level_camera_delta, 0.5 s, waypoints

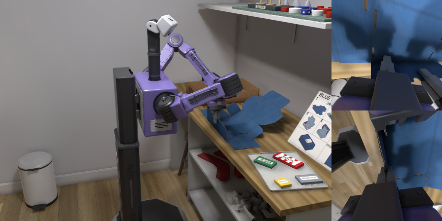R 277 718 1667, 3 100 1, 98 -3 21, 6. L 278 744 1789, 5 97 -25, 20 -25 -95, 0. Base. Camera 778, 0 37 93, 100 1 0

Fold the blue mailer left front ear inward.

R500502500500500500494 L541499488516500504536 B500500500
